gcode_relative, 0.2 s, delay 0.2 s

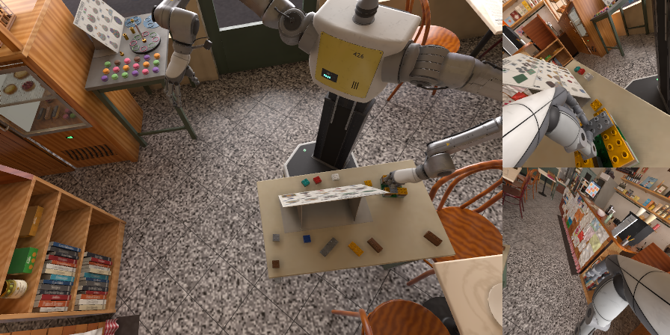R 503 -439 555, 0 0 -100, 100 0 0, 104, tips 9 -10 133, 25 112 135, 6 113 135, -11 113 131. L 162 378 66, 0 0 -100, -56 83 1, 5, tips 17 -35 122, 18 -66 124, 7 -48 72, -11 -45 63. Base. Camera 886 225 1268, -32 -34 -88, -58 81 -11

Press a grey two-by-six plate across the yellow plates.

T2 G91 G1 X1.1 Y2.0 Z-0.6 A0.0 B0.0 C0.0 S0.0
T2 M100 (ring) 0.0 0.5 1.4
